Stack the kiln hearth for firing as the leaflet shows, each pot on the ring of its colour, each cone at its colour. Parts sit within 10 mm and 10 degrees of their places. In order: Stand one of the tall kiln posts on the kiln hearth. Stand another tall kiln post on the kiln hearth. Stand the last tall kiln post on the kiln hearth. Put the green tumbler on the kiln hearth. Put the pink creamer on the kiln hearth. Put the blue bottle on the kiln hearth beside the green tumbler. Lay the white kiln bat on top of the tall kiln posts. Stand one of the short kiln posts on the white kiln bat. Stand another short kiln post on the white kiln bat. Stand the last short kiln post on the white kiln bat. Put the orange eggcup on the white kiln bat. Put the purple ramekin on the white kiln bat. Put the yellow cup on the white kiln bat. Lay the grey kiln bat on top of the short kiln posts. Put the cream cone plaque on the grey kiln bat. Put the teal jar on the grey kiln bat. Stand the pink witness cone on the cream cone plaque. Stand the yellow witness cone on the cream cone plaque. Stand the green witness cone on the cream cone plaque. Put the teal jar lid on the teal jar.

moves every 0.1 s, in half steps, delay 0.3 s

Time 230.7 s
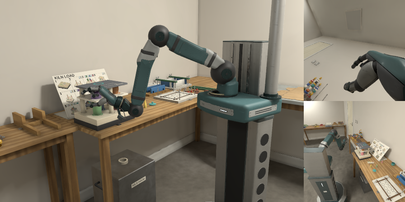C515 R421578542402520500480402492034t513511625i521574625m506547564e507511550

Rt500499500i500502501m500499501 B500500500
Rt500495501i500509502m500497511
Rt501487500i500517502m499504535
Rt502482499i500525499m498538556
Ri500522497m498555548
Rt501490498i500514497m499554523
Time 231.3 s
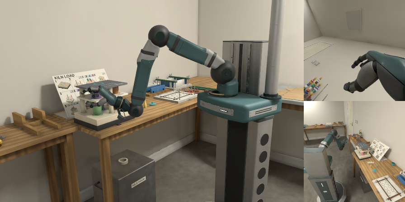C515 R421578542402520500480402492037t513509625i521577626m506545567e507511550

Rt500494499
Rm500513499
hold
hold
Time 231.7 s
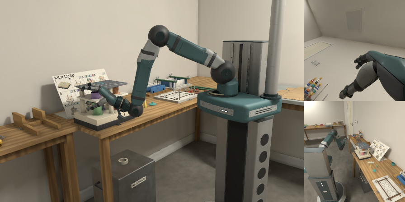C515 R421578542402520500480402492092t515492624i521604625m504593626e507511550

R518494531501506493500t500511501i500488501m500488500
R534486563499510485500t500516501m500488500
R545480580497514481500t500515501i500487500m500488500
R549482587498516479500t500511500i500490500m500489500
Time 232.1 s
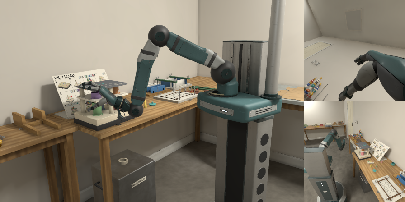C515 R421578542402520500480402492096t515488623i521606624m504606625e507511550

R550482591497518477500t500508501i500493501m500495500
R550480594497518477500t500503500i500496500m500496500
R550480594495520478500t500508500i500495500m500498500
R548482595495520478500t501520498i500488499m500494499
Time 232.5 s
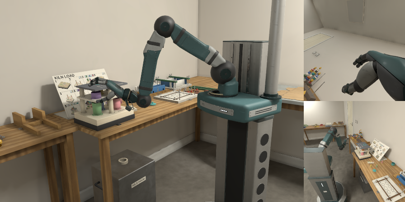C515 R430575558406533509467406496070t515505625i521590625m504591625e516499557

R545482594494522479500t500505500i500496500m500497500
R542482597494522479500t500492500i500504500m500499500
R540484601494522479500m500502500
R536486603492522479500t500492500
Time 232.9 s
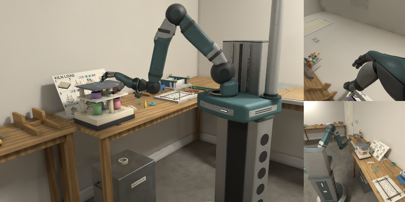C515 R442571579415549521451413505053t515516625i521581625m504586625e530487564

R532488603490522480500m500501500
R526488605490522480500
R523488607489522479500
R519490609488522481500
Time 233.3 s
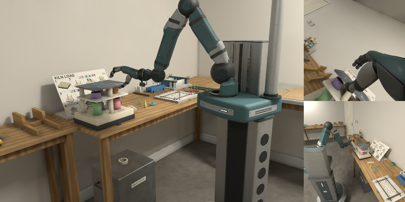C515 R451569600428563530440422519061t515509625i521585626m504585625e544479568

R514492612488522481500
R508494613488520481500
R505494612487518484500
R502496611487518484500
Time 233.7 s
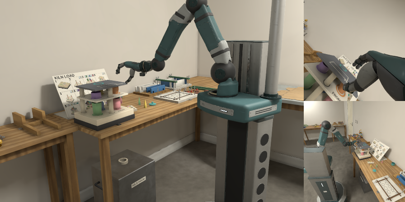C515 R456567622444575535434434536062t515509625i521585625m504586625e552476571

R499498613487516484500
R497498614487516487500
R497498614487516487500
R499500613487514487500
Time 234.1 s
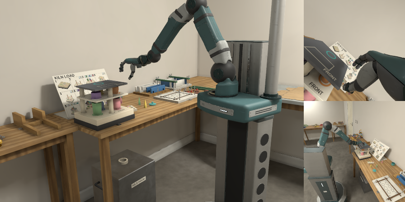C515 R458566646459585533432448551062t515509625i521585625m504586625e552477576

R498508611487514487500
R498520606487512487500
R498548589488510490500
R499576565492508493500
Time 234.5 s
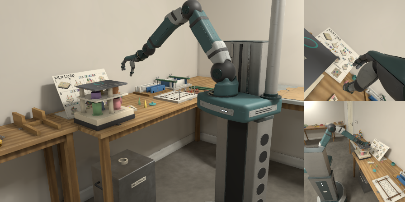C515 R458566670473592527434461564062t515509625i521585625m504586625e547483587

R499596538496504497500
R499604516
R500606504
R500606500
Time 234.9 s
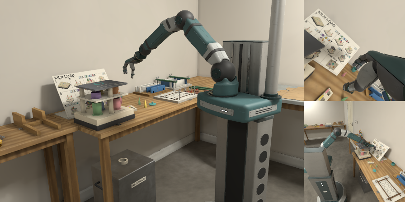C515 R458576688483596520436474573062t515509625i521585625m504586625e541495600

R500606500500500500500
R500600500
R502580499
R502556499
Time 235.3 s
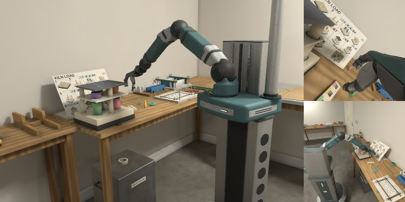C515 R458600690483597520437474573062t515509625i521585625m504586625e535506607

R500528500
R500510500
hold
hold
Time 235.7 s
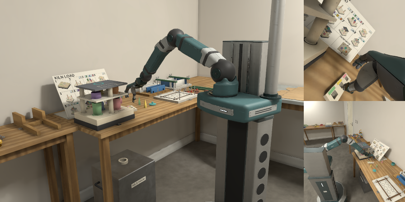C515 R458617690483597520437474573062t515509625i521585625m504586625e531516611

hold
R499522498
R499546498
R499548498
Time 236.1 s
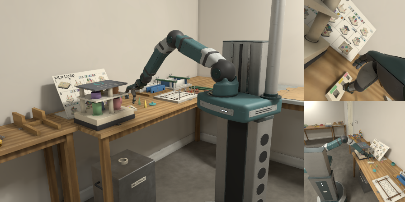C515 R458619691483597520437474573062t515509625i521585625m504586625e531517612

R501532497
R511516486
R522506473
R530502467
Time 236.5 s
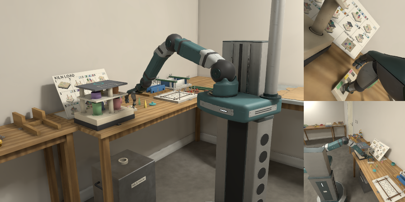C515 R458627690483597519437474573062t515509625i521585625m504586625e529522613

R534502469t500498500
R537502475500502500500
R540500477t500498500
R542500481500504500500t499497499
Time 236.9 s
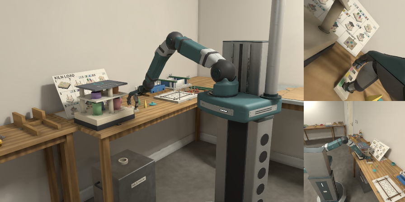C515 R463628685483597520437474573061t515510625i521585625m504586625e530519613

R543500487500504500500
R544500494499504498500
R546502497499506498500
R547500503500508500500t500499500
